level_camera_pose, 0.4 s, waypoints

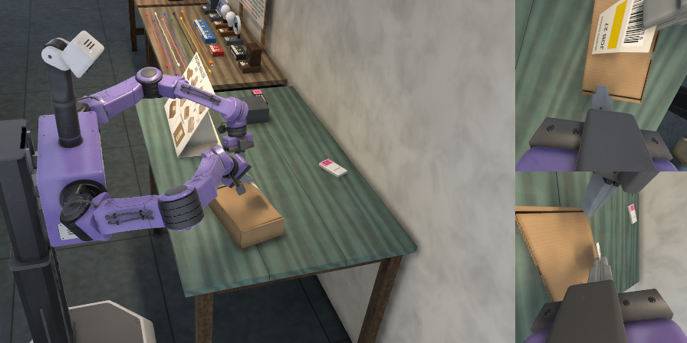R 40 1042 1386, 48 69 54, 64 -70 33, 0. L 18 1086 1501, 17 94 -30, -87 0 -50, 0. Base. Camera 1229, 4 59 81, 100 -7 0
R510760596548569554564430533000 L505771625517594470413500450000 B500500500

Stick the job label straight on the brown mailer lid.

R508761598547568556561429535003 L504771625517594470413500450000
